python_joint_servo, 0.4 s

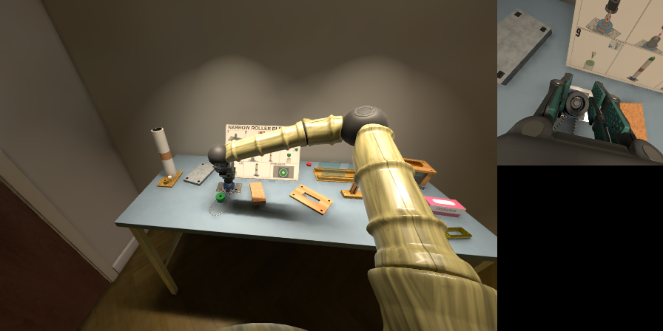R joints 110 27 64 104 67 72 100, 837 -46 90, 55 -16 -82, -29 -96 -1, 37. Torso joints 611. Head -11 34. Camera 137 -17 608, 81 -16 -56, -19 -98 0
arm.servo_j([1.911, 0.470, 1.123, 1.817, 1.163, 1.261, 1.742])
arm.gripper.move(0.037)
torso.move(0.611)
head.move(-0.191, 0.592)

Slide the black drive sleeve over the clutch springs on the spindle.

arm.servo_j([1.910, 0.470, 1.121, 1.816, 1.161, 1.259, 1.742])
arm.gripper.move(0.027)
